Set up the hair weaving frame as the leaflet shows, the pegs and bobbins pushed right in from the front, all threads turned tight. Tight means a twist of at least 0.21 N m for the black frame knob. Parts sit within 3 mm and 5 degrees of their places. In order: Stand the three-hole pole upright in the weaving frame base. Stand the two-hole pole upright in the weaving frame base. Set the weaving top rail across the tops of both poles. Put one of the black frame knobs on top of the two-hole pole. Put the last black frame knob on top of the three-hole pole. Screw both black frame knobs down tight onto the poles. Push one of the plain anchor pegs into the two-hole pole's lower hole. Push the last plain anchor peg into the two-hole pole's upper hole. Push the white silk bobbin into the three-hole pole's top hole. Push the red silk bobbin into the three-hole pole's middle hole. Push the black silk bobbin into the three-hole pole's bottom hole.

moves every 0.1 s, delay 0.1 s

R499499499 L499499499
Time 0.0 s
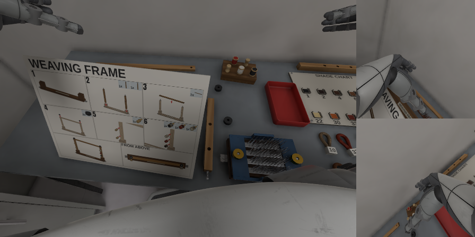C557 R600550366421542544560542568104t509490633i525612635m507613635r489613631e648579264 L443537342558549565575499434104t509510633i525388635m506387635r489387631e353536278 E488558

R499497499 L500498499
R499494499e500495501 L500495498e500496500
R500489498e500490500 L499490498e500491500
R500484498e500485500 L499485498e500486500
R499480498e500481500 L499481499e500482500
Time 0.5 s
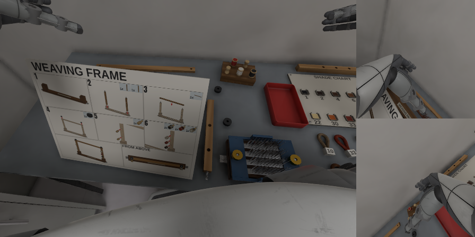C557 R600550366421542544560542567104t509490633i525612635m507613635r489613631e648579264 L443537342558550565575499434104t509510633i525388635m506387635r489387631e353537278 E488558

R499477499e500477501 L500476499e500479500
R499473499e501475502 L500473499e501477501
R500474499e501476502 L499474499e500478501
R500476499e500477501 L499476499e500479500
R499477499e500478501 L499478498e500479500
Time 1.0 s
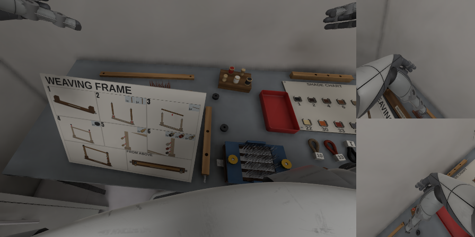C557 R600548366421542544560542567104t509490633i525612635m507613635r489613631e648579264 L443535342558550565575499434104t509510633i525388635m506387635r489387631e353536278 E488558

R499478498e500479501 L499479498e500479500
R499480498e500480500 L499480499e500481500
R500479499e500479500 L500479499e500481500
R500479499e500479501 L500480499e500481500
R499480499e500481501 L499481499e500482500
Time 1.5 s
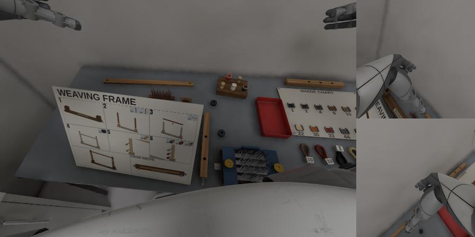C557 R600548366421542544560542567104t509490633i525612635m507613635r489613631e648578264 L443535342558550565575499434104t509510633i525388635m506387635r489387631e353536278 E488558

R499480498e500481501 L499481498e500482500
R499480498e500481500 L499481498e500482500
R499479499e500480501 L499479498e500481500
R499478499e500479501 L499478499e500480500
R500477499e500478501 L499478499e500480500
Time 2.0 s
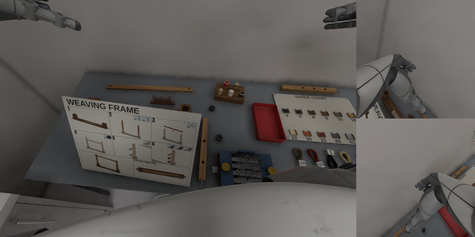C557 R600548366421542544560542567104t509490633i525612635m507613635r489613631e648577264 L443535342558550565575499434104t509510633i525388635m506387635r489387631e353535278 E488558

R500478498e500479500 L500479499e500480500
R499479498e500480500 L500480498e500481500
R499480499e500480500 L499480498e500481500
R499478499e500479500 L499479499e500480500
R499477498e500478501 L499477499e500479500
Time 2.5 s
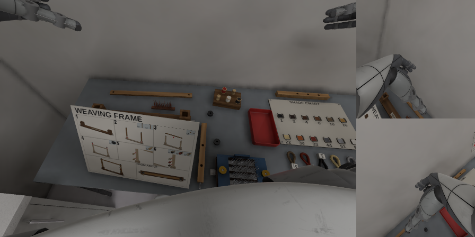C557 R600548366421542544560542567104t509490633i525612635m507613635r489613631e648578264 L443535342558550565575499434104t509510633i525388635m506387635r489387631e353535278 E488558

R499478498e500479500 L499478498e500480500
R500480499e500480500 L499480498e500481500
R500482499e499482499 L500483499e500483500
R499486498e499485499 L500487499e499486500
R499491498e500491499 L499492498e500491499
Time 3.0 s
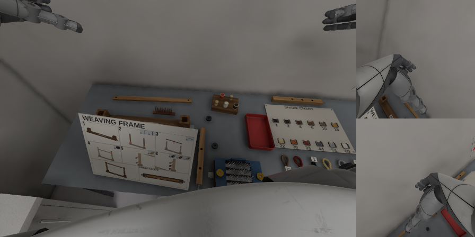C557 R600549366421542544560542567104t509490633i525612635m507613635r489613631e648578264 L443536342558550565575499434104t509510633i525388635m506387635r489387631e353536278 E488558

L499496498
hold
hold
hold
hold
E497500
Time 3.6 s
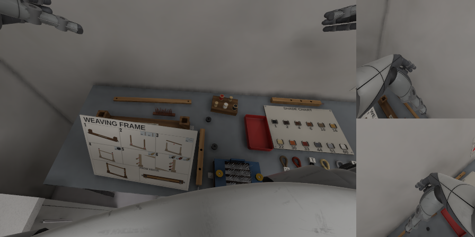C557 R600550366421542544560542567104t509490633i525612635m507613635r489613631e648579264 L443537342558550565575499434104t509510633i525388635m506387635r489387631e353536278 E488558

E480498
E450494
E416490
E388487
E372485
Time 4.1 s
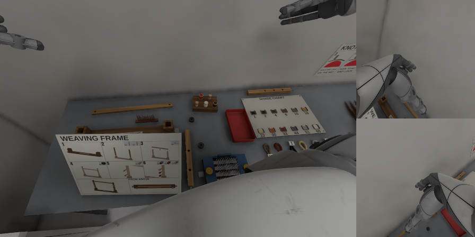C555 R569550385413542525543542580104t509490633i525612635m507613635r489613631e639579297 L421537326541550576588499453104t509510633i525388635m506387635r489387631e348536243 E475556

E371485
E387486
E417490
hold
hold
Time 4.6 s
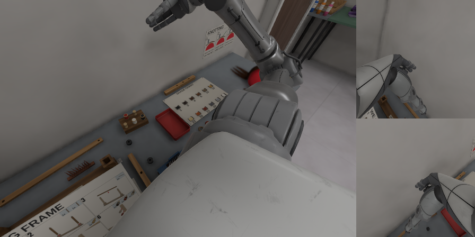C551 R475551398414542471491542590104t509490633i525612635m507613635r489613631e582580364 L386538266491550586599499511104t509510633i525388635m506387635r489387631e373537156 E440552

hold
hold
hold
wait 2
L494496499501502490500
L486492500501504479500
